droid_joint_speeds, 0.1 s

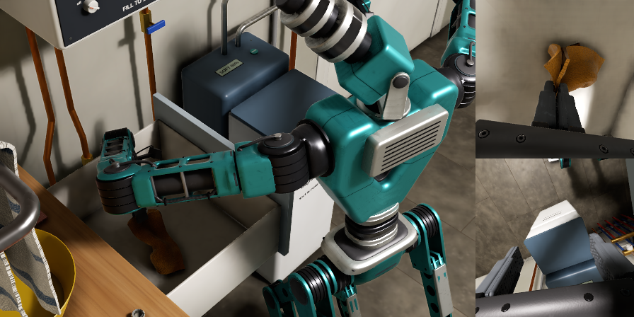R joints 103 52 -84 117 -75 101 -113, 380 -195 1018, 0 0 -100, 0 100 0, 94. L joints 70 62 -98 85 90 -78 117, 391 384 732, -27 -2 -96, -96 -7 27, 7. Torso joints 151. Camera -669 788 2041, 59 -38 -71, -54 -84 0

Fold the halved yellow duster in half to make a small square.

[0.00, 0.00, 0.00, 0.00, 0.00, 0.00, 0.00, 0.00, -0.20, -0.47, 0.03, -0.82, 0.07, 0.08, -0.34, 0.92, 0.000]
